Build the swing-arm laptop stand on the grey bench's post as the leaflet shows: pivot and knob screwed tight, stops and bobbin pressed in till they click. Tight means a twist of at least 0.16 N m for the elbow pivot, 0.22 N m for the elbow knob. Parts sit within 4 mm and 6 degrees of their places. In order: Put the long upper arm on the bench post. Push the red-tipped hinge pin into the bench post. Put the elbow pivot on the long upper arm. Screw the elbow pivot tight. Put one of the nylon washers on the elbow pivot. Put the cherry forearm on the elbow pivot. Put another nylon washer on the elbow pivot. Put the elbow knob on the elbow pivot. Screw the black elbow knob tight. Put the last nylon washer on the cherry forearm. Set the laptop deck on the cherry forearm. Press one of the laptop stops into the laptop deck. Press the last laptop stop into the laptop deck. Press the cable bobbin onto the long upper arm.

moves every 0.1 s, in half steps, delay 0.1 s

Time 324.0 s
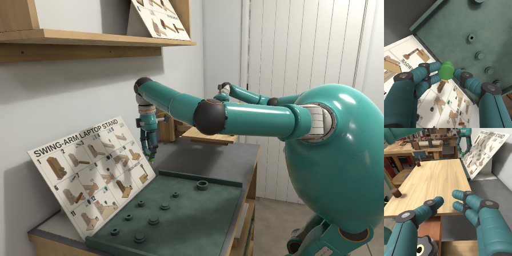C516 R531569568466536413407500536014t500484645i512515646m488515647e620576610 L462580465501600500549500413019t500517645i512481646m488482646e510537412

L535460594
L534468597
L535476599500500500500
L535486599
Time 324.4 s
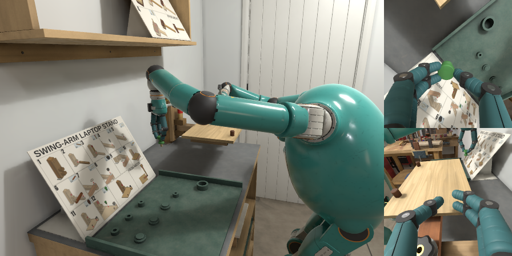C516 R531569568466536413407500536014t500484645i512515646m488515647e620576610 L469573486501600500549500413019t500517645i512481646m488482646e507535427

L537494598e497492575
L538498600e502492577
L538502601e505496582
L538506601e510498584
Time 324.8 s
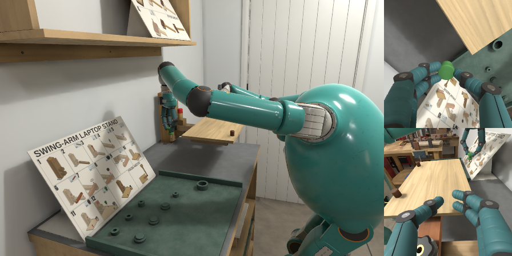C516 R531569568466536413407500536014t500484645i512515646m488515647e620575610 L476572506501600500549499413019t500517645i512481646m488482646e507534440

L538508600
L537502598501500502500
L533506591
L531504581t500477489i500521492m500520492
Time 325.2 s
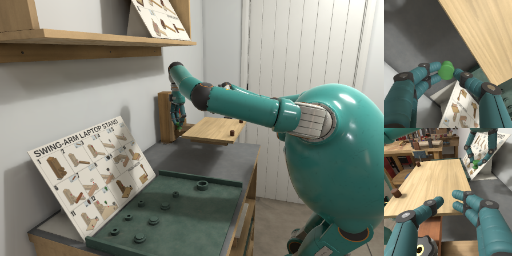C516 R531569568466536413407500536014t500484645i512515646m488515647e620575609 L485574530501600499549499413019t500517645i512481646m488482646e512534464

R500500500 L523502560
L513502536
L505500515
hold
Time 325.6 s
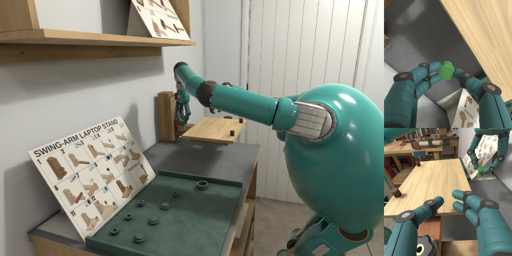C516 R531569568466536413407500536014t500484645i512515646m488515647e620575610 L488574539501600500549499413019t500517645i512481646m488482646e516534473

hold
B500499499
B501495489
B503488473
